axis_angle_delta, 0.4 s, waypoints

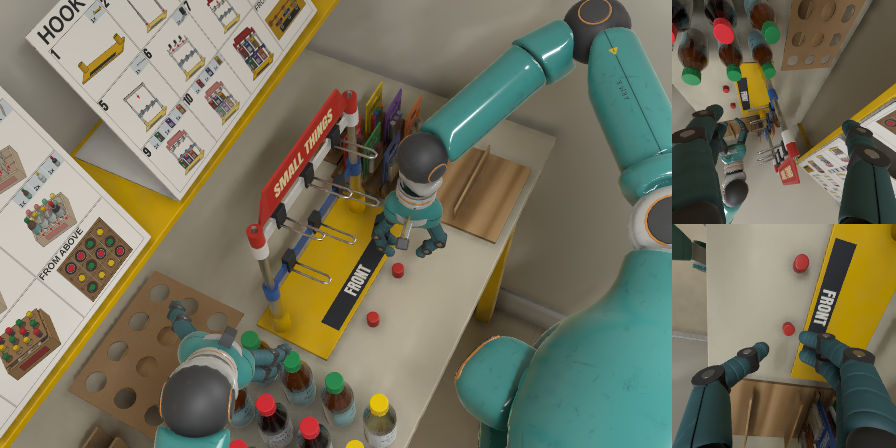R 382 -231 99, 5 7 -100, 96 26 7, 33, tips 0 -25 145, 12 24 147, -12 24 147. L 481 95 301, 36 -54 -76, 93 12 35, 126, tips 0 75 145, 12 -74 147, -12 -74 147. Base. Camera 118 352 1208, 30 -44 -85, -88 -48 -6

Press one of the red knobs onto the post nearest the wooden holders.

right position: 1.1 0.0 -3.2; rotation: -0.94 -0.31 0.17 3.0; gripper: 3.3; thumb: 0.0 0.0 0.0; index: 0.0 -0.1 0.0; middle: 0.0 0.0 0.0
left position: 0.0 0.0 0.1; rotation: -0.43 -0.84 -0.32 0.1
base: 0.0 0.0 0.0
